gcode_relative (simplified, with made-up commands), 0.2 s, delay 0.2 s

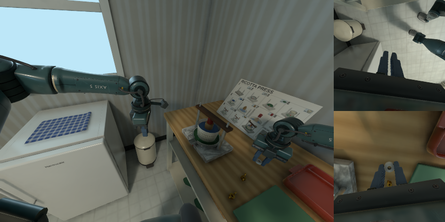R 473 -353 918, 1 1 -100, -57 -82 -1, 23. L 441 163 1044, 1 1 -100, -99 -16 -1, 8. Base. Head 10 34. Camera 116 15 1392, 81 14 -56, 17 -99 0

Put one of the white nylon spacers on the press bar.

T1 G91 G1 X3.7 Y29.5 Z35.7 A0.0 B-0.4 C1.8 S1.2
T2 G91 G1 X0.0 Y0.0 Z0.0 A0.0 B0.0 C0.0 S8.9
